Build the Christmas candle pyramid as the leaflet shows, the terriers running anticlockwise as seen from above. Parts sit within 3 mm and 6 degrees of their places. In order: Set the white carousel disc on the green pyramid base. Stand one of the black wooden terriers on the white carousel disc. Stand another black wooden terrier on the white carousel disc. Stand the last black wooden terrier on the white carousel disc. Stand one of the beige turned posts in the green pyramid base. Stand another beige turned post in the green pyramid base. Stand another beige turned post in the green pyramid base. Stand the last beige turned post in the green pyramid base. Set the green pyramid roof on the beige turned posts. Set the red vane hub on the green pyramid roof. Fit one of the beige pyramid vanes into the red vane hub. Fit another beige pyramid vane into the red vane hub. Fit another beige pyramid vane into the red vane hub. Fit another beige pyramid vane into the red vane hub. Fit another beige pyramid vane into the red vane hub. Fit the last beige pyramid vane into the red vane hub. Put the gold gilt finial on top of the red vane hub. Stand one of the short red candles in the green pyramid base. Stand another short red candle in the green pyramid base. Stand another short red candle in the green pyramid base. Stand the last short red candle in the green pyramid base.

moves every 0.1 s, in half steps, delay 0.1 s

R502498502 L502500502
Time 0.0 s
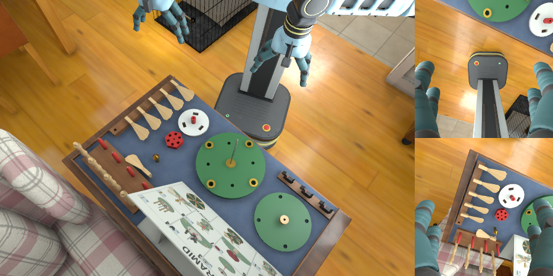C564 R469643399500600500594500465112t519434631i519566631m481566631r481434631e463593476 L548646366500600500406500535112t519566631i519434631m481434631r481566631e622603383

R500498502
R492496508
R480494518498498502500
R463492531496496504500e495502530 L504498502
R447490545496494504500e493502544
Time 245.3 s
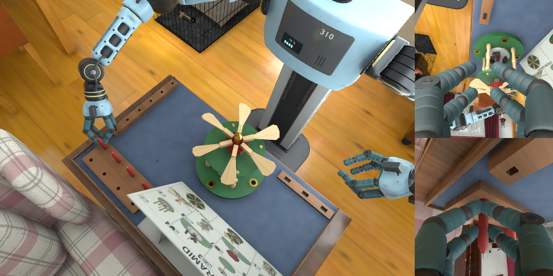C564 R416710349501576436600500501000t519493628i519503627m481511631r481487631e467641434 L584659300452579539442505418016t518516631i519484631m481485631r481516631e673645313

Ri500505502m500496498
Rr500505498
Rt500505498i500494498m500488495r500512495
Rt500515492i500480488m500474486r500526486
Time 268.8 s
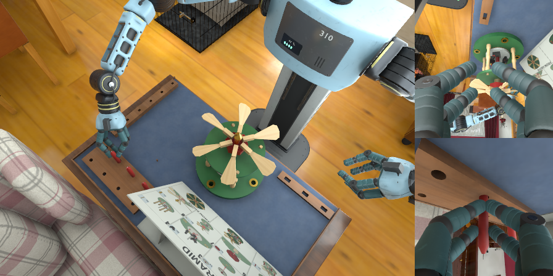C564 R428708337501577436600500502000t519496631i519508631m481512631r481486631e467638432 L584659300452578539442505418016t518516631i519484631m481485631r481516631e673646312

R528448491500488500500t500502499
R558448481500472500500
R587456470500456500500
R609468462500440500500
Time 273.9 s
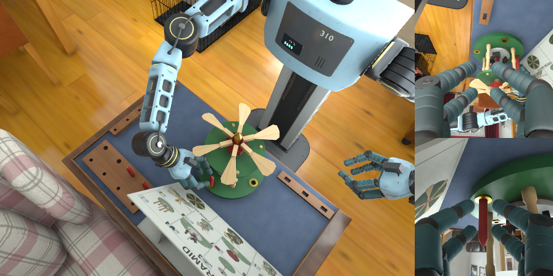C564 R496705313562577484525500597020t519482631i519518631m481517631r481482631e484644393 L585660300452578539442505418016t518516631i519484631m481485631r481516631e673646312

R435454557506504512500t500501500
R426458579508506518500
R422466594510508522500
R422470602512508524500
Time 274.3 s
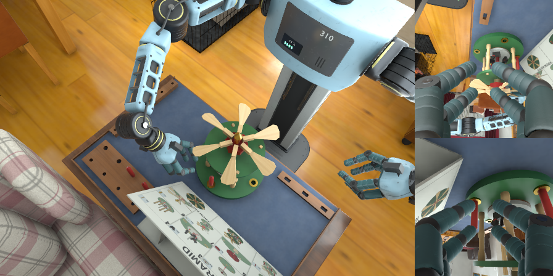C564 R485698323555582485527499596019t519483631i519518631m481517631r481482631e477637402 L585660300452578539442505418016t518516631i519484631m481485631r481516631e673646312

R428472605513510526500
R436472611513510528500
R454472619513510530500
R470474625513510530500
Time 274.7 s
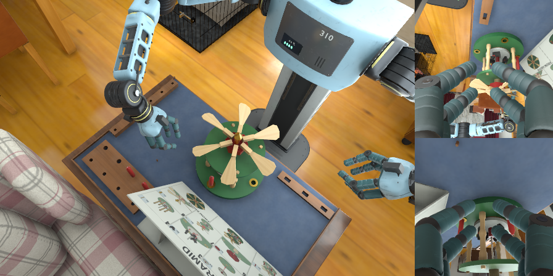C564 R472693342540591488534498594019t519483631i519518631m481517631r481482631e470628419 L585660300452578539442505418016t518516631i519484631m481485631r481516631e673646312

R493474628513512528500e498456620
R509474630511512528500
R521476630511510526500
R526476626510508524500
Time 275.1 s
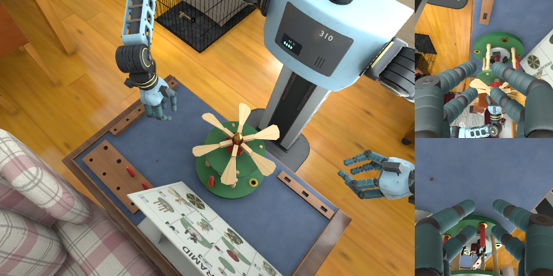C564 R470689364522597491541499591019t519483631i519518631m481517631r481482631e468621441 L585660300452578539442505418017t518516631i519484631m481485631r481516631e673646312

R526480614508508518500
R524484598506506514500
R515490564
hold
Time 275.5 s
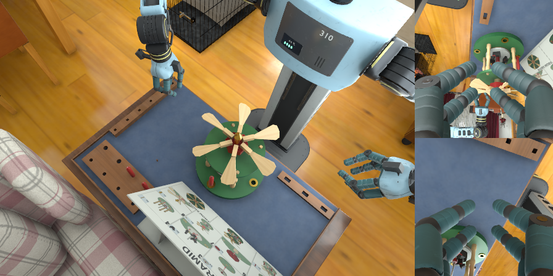C564 R474685383511599493546501589019t519483631i519518631m481517631r481482631e472623461 L585659300452578539442505418017t518516631i519484631m481485631r481516631e673646312

R502500508504500500500
hold
hold
hold
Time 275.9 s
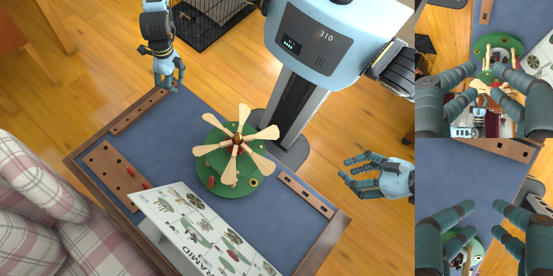C564 R474685385510599495546500589019t519483631i519518631m481517631r481482631e473624464 L584660300452578539442505418017t518516631i519484631m481485631r481516631e673646312

hold
R500494502e500492500 L502494502e500494500
R500482502e500480500 L500482502e500480500
R500466502e500462500 L500466502e500464500
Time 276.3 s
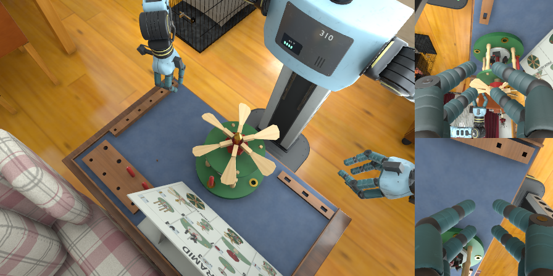C564 R474685385510599495546500589019t519483631i519518631m481517631r481482631e473624464 L585659300452578539442505418017t518516631i519484631m481485631r481516631e673646312

R502448502e500450500 L500448502e498450498
R502436502e500444500 L502436502e498442496
R502436502e500444500 L502436502e498442496
R500442502e500446500 L502442502e500444498
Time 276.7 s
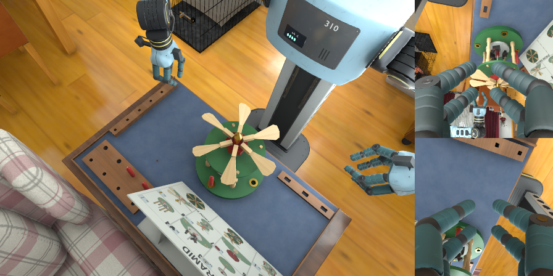C564 R474675385510599495546500589019t519483631i519518631m481517631r481482631e473616464 L584650300452579539442505418017t518516631i519484631m481485631r481516631e673638312

R500448502e500448500 L500448502e500446498
R502456502e500452498 L500456502e500452500
R502470502e498460498 L500470502e502462502
L502486502
